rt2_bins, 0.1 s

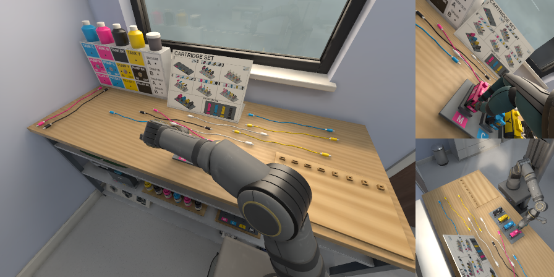R 380 431 78, 10 2 -99, 99 -8 10, 0, tips 13 31 105, 14 44 106, 5 38 53. Base. Camera 15 189 553, 65 25 -72, 36 -93 0

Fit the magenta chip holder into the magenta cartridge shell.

0 128 128 128 128 128 128 255 128 127 128 128 128 128 128 128 128 128 128 128
